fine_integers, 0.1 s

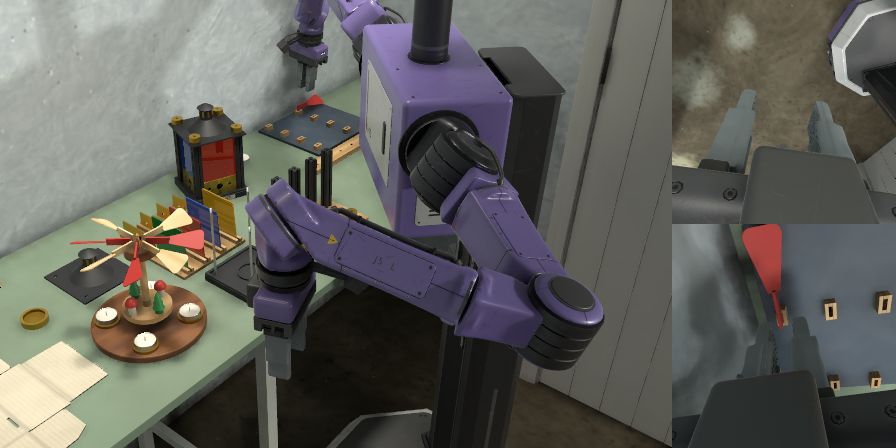R 150 -815 95, 6 -6 -100, -68 73 -8, 16. L 330 429 271, 0 0 -100, -43 -90 0, 46. Base. Camera 400 1203 986, -14 -82 -55, -99 15 2
15013,-81465,9460,-11325,28928,-1200,1619,32994,42931,27064,30617,-7003,-42,4582,0,0,0

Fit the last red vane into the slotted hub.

15241,-81747,6640,-11389,28909,-1353,1619,32965,42947,27059,30622,-7002,-50,4582,2,1,3
